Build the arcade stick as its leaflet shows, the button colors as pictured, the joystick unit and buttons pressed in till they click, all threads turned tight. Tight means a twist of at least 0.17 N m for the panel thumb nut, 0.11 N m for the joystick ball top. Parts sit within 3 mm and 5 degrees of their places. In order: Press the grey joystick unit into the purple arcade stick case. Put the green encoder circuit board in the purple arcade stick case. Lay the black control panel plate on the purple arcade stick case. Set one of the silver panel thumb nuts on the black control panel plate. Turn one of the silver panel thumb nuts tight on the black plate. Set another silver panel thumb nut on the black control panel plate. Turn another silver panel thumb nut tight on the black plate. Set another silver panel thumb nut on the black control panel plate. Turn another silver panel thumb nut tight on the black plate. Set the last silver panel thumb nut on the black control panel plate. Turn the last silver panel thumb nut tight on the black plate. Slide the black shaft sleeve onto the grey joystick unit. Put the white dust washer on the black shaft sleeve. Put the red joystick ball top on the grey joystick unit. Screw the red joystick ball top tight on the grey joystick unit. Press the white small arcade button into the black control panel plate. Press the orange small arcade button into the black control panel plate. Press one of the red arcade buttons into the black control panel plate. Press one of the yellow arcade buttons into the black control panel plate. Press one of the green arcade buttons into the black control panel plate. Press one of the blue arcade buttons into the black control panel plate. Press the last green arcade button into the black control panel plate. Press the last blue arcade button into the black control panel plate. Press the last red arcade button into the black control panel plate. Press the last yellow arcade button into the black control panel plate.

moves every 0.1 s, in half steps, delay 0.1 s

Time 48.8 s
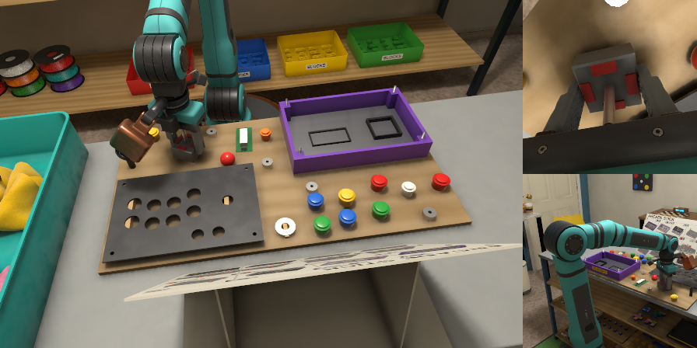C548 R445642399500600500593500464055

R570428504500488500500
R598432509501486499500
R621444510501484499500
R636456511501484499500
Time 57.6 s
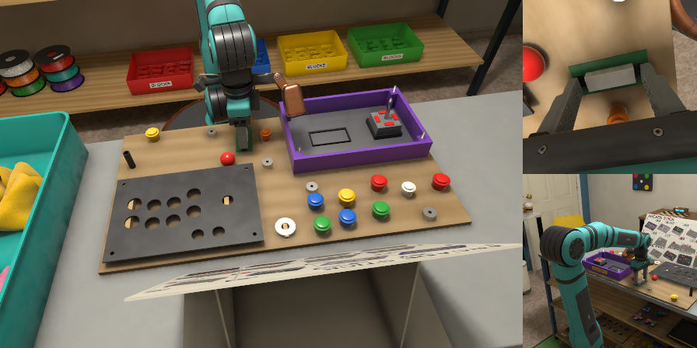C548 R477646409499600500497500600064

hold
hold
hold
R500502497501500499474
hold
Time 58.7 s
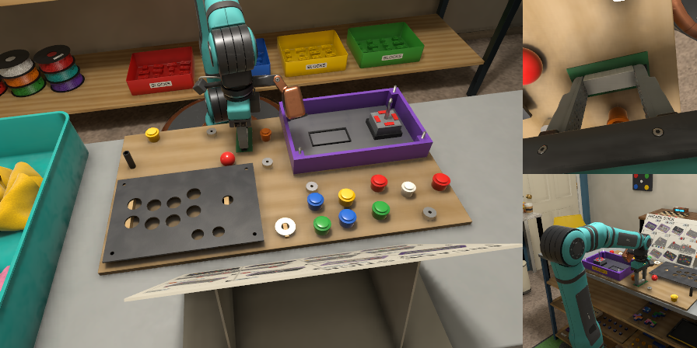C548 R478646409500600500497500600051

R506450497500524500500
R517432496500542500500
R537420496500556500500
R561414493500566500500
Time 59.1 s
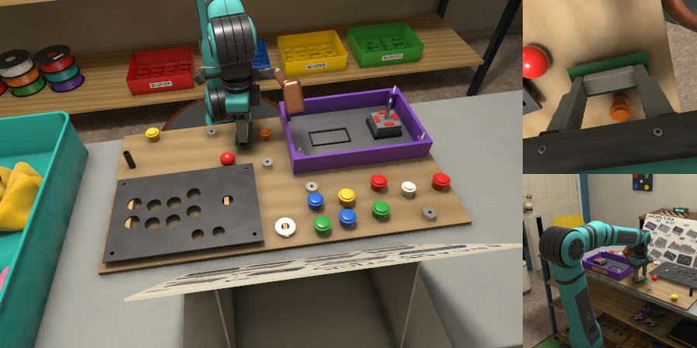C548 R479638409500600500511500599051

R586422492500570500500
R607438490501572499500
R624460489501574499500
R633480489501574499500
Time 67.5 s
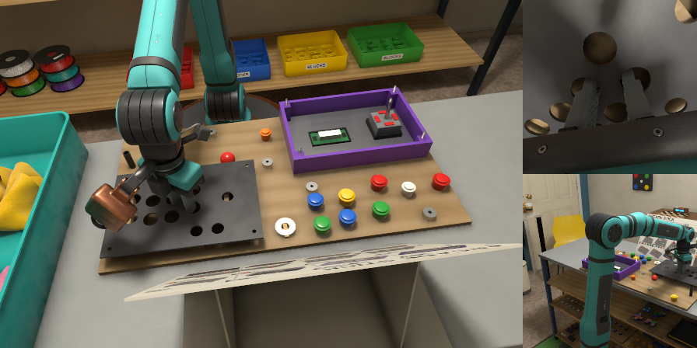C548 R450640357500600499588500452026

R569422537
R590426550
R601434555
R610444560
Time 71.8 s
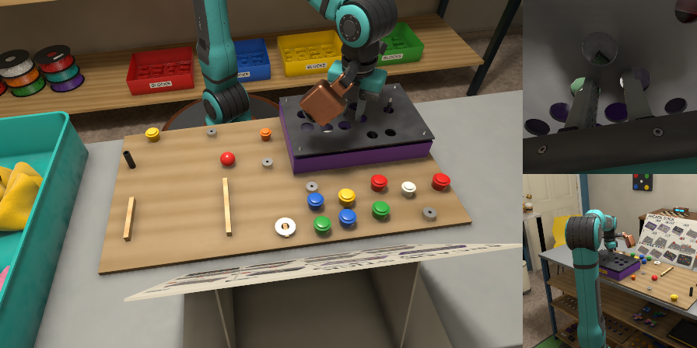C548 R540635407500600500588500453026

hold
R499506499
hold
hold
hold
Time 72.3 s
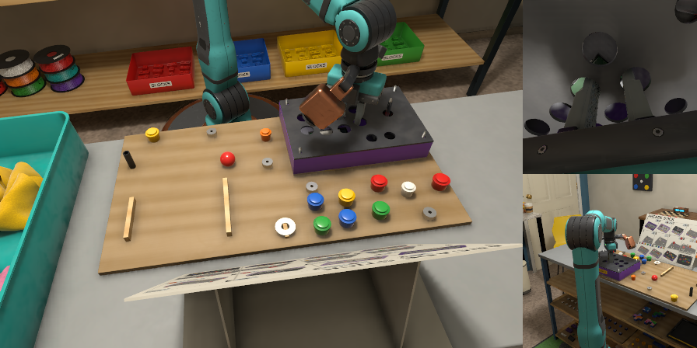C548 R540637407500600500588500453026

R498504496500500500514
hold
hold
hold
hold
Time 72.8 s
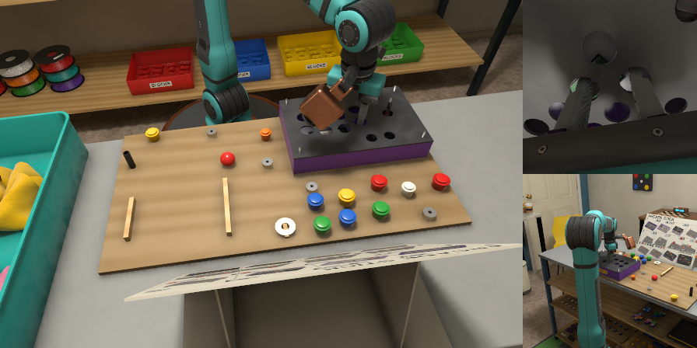C548 R539637407500600499588500453040

hold
R499488499
R500474497
R503454494501492499500
R507440487501480499500
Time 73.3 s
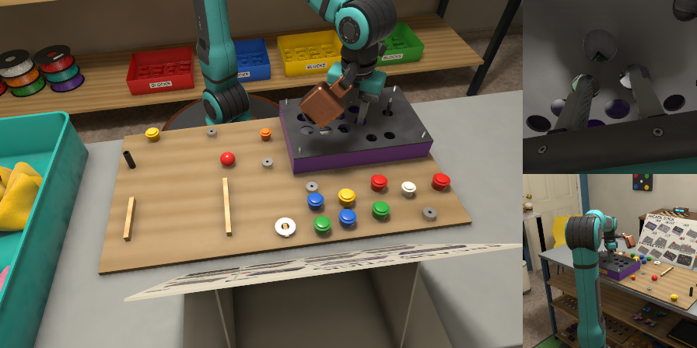C548 R540633407500600499589500454040

R514438470501454501500
R525444447500430500497
R538460421500408500500
R550476399500398500500
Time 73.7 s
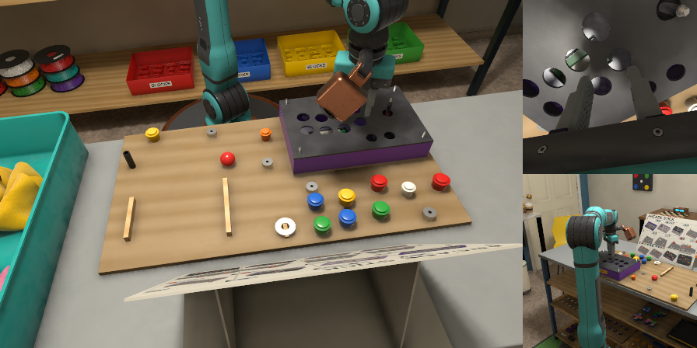C548 R542625402500600500597500478037

R556492386500392500500
R560504379500392500500
R561514377500390500500
R561522377501390499500
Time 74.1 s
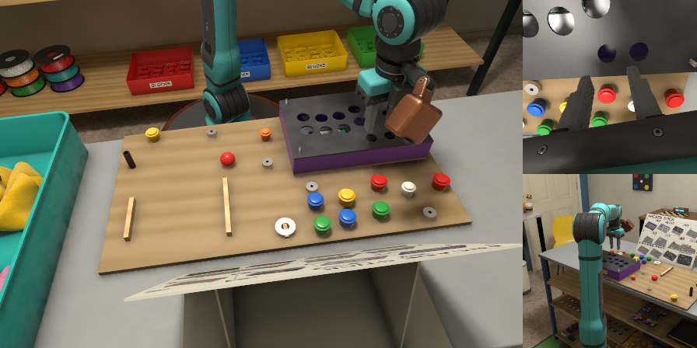C548 R552623382500600500591500542037

R561528377501390499500
R560534379501390499500
R559540383499390499500
R555544390499390499500
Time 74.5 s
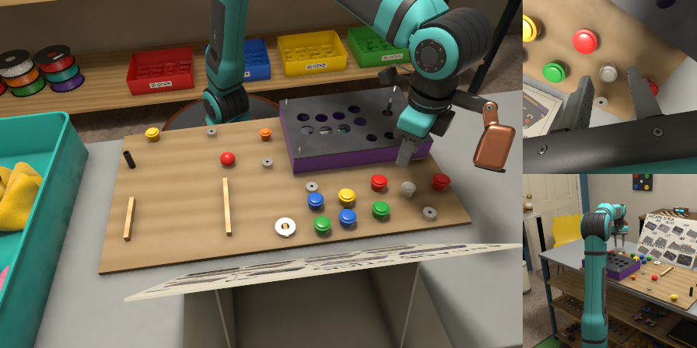C548 R562628364499600501550500586037

R546546406499390499500
R536544422501394499500
R526540445501410499500
R517534461501432499500
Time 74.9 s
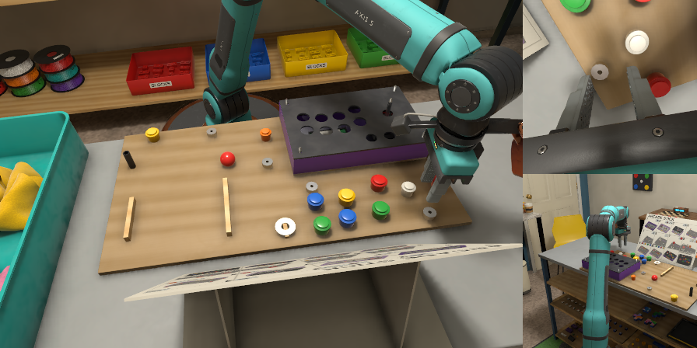C548 R568634351500600500495500600037

R509524478500458500500
hold
hold
hold
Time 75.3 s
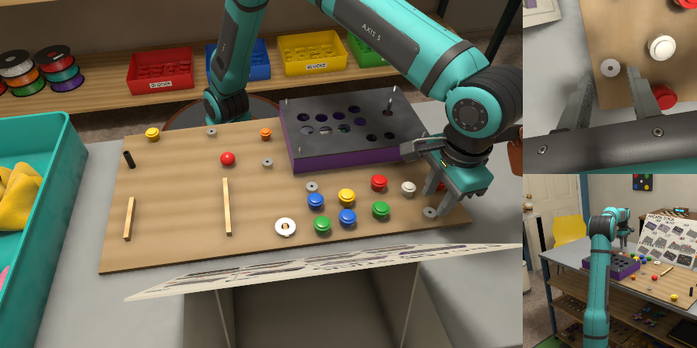C548 R570637348499600500477500597037

hold
hold
R500514500
R500528500
R500544500
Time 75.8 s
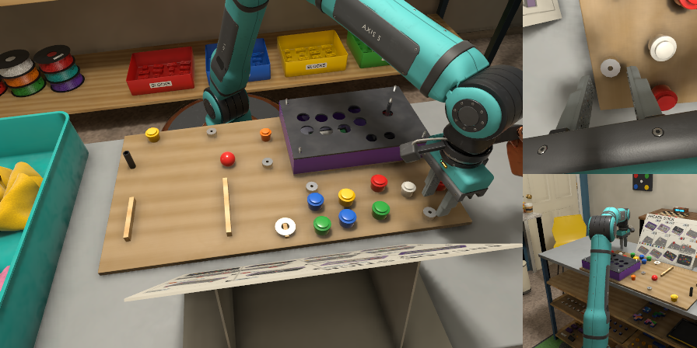C548 R570638348499600500477500597037

R500552497
R500550497
R500540497
hold
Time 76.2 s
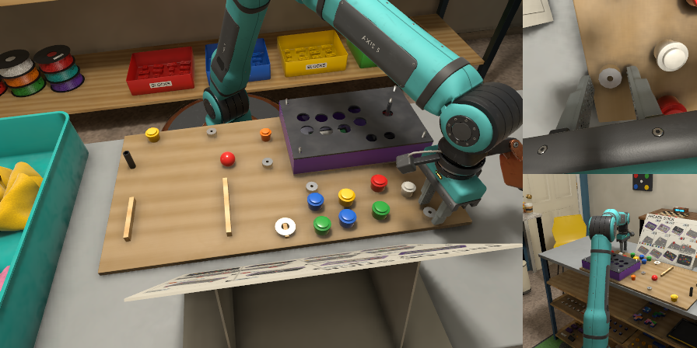C548 R570645348499600500477500597037

R499514499
hold
hold
hold
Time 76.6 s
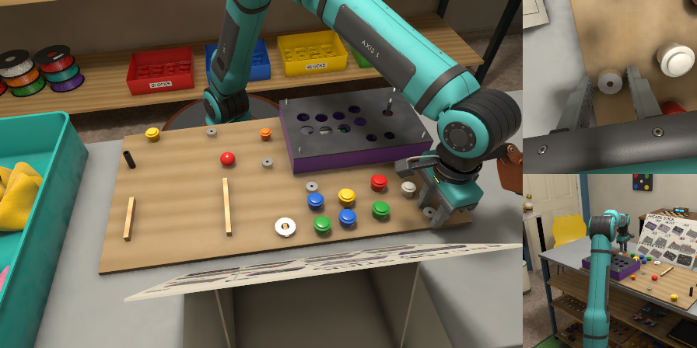C548 R570647348499600500477500597037

R499502499500500500474
hold
hold
hold
hold
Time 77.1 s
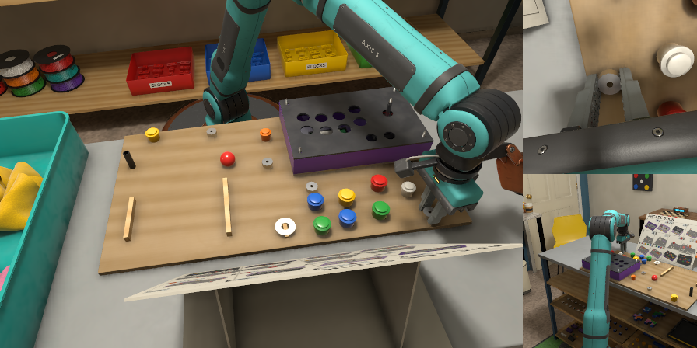C548 R570647348499600500477500597022

hold
R500488500501496499500
R500474506501486499500
R504458522500458500500
R506450544500428500500
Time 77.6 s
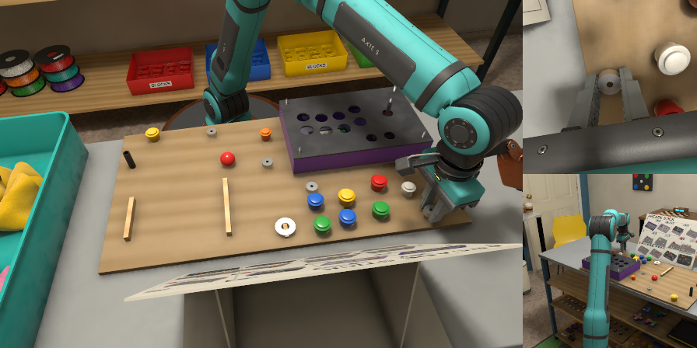C548 R570645349500600500473500596022

R510442569500402500500
R511440589501388499500
R513438604501382499500
R515442614501378501500
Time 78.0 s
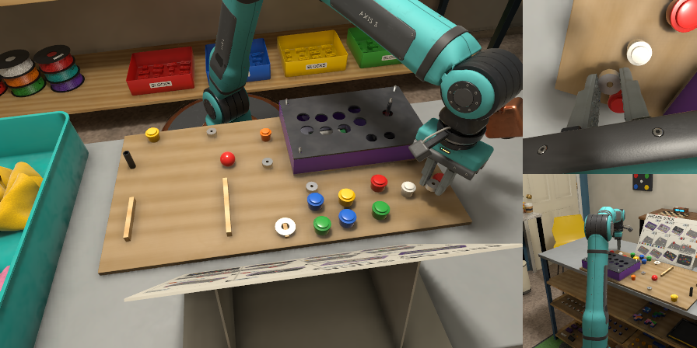C548 R572634362500600499423501564022

R515450617501376501500
R516458613501376501500
R513472601503376500500
R512484587503380500500
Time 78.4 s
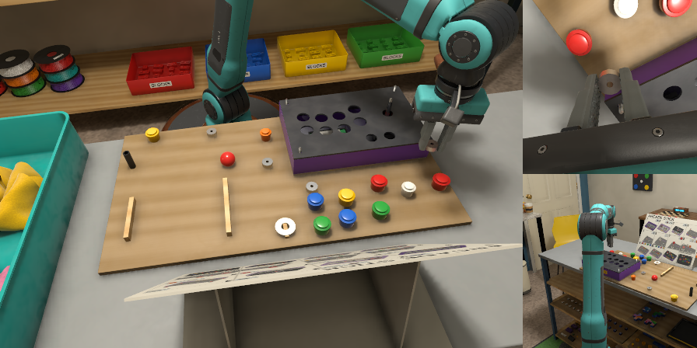C548 R575627380500600499400500501022

R508498565501398501500
R507510542501420501500
R504512522501450501500
hold
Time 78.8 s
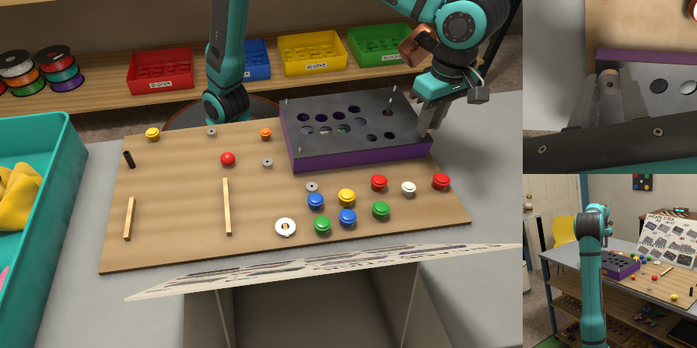C548 R576627389500600500411500454022

hold
hold
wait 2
R497508497
R498514496
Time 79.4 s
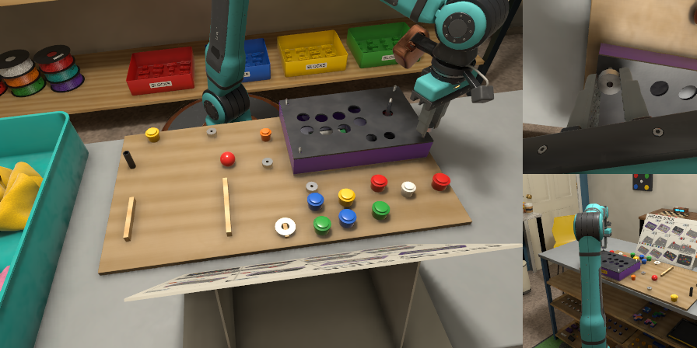C548 R576627389500600500413500451022

R498520496
R500522497
R499522499
R499520499
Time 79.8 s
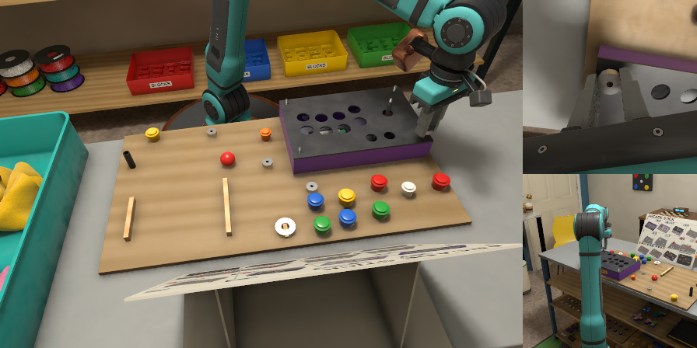C548 R576630389500600500413500451022

hold
hold
hold
R500504497500522500500
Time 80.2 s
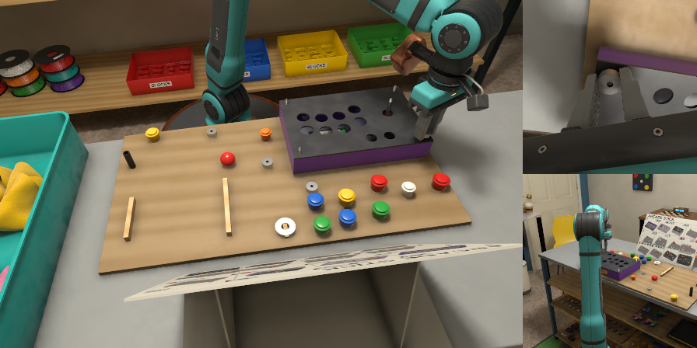C548 R576632389500600500413500451022

R498504496500548500500
R498504496500586500500
R498504496500616500500
R500504497500636500500
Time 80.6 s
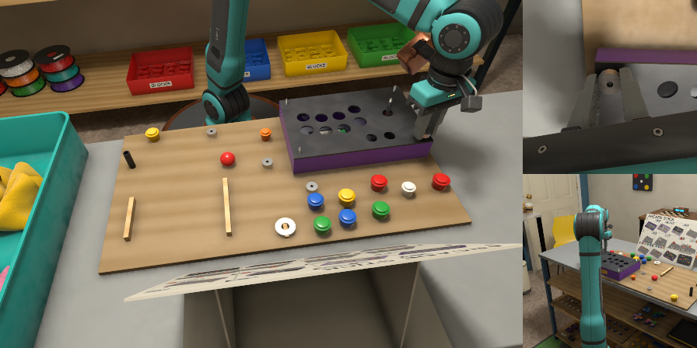C548 R576632389500600500405500469022

R500504497499646499500
R500504497499650499500
R500504497499652499500
R500504497500652500500
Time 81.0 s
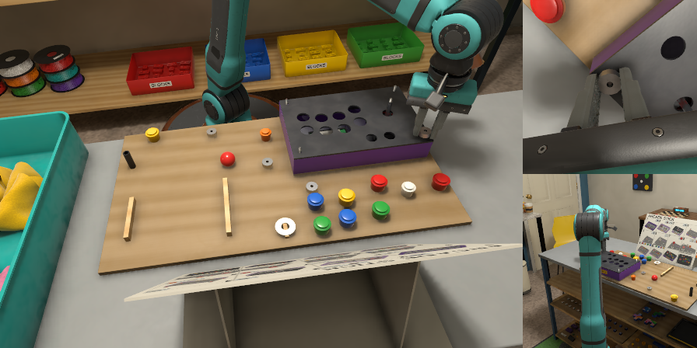C548 R576632389500600500415500552022

R498504496500652500500
R498504496500652500500
R498504496499652501500
R500504497499652501500
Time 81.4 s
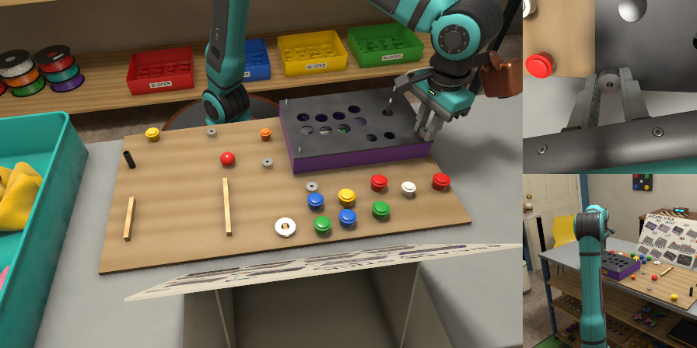C548 R576632389500600501481499598022

R500504497499652501500
R500504497499652501500
R500504497499650501500
R498504496499650501500
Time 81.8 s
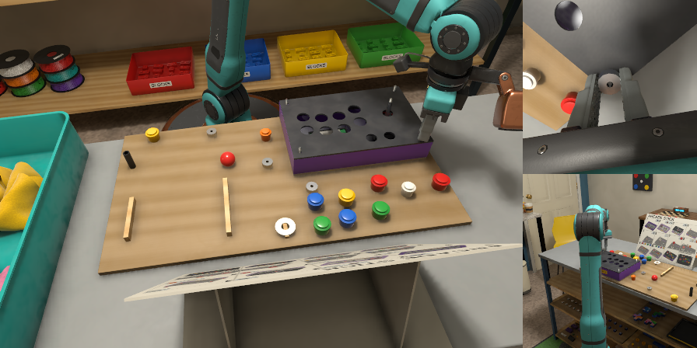C548 R576632389500600500559499581022

R498504496499652501500
R498504496499652501500
R498504496500652500500
R500504497500652500500
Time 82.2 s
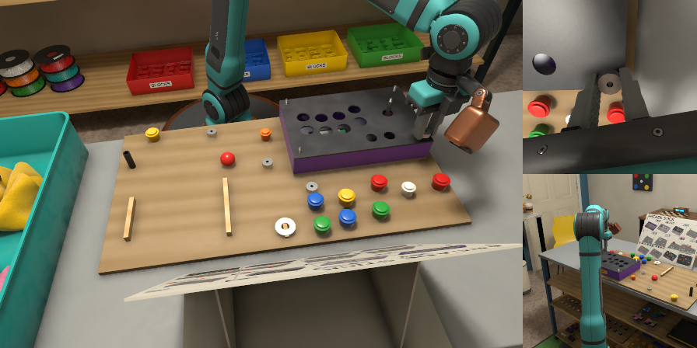C548 R576632389501600500599499511022

R500504497501652501500
R500502497501650501500
R500502497501650501500
R498502496501650501500
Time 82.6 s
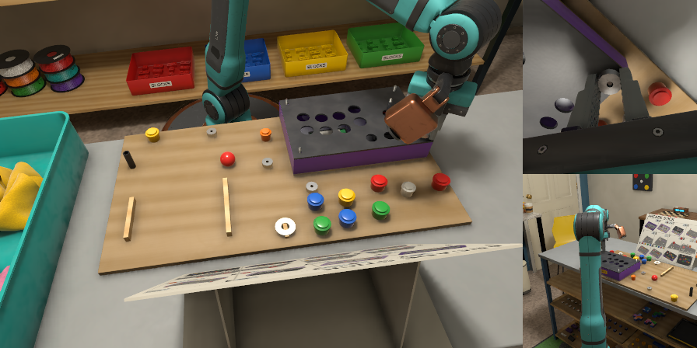C548 R576632389501600500582499443022

R498502496501652501500
R498502496500652500500
R498502496500648500500
R500502497500626500500
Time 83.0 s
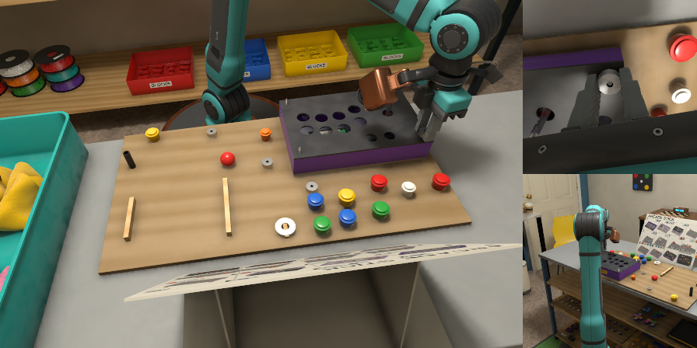C548 R576632389500600499503499400022

R500502497501596501500
R500502497500542500500
R498502496500486500510
R498502496500430500500
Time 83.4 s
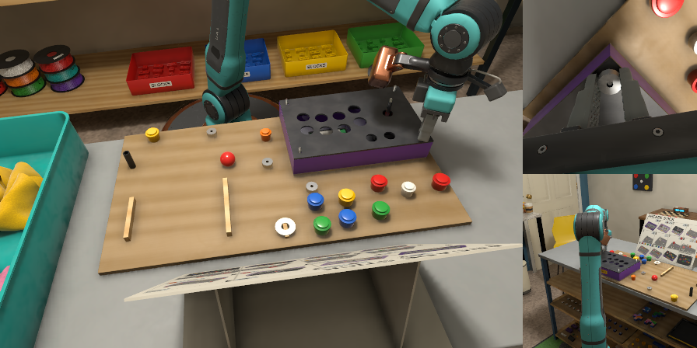C548 R576632389500600499458499409022

R498502496500390500500
R500502497500366500500
R500502497500354500500
R500502497500350500500
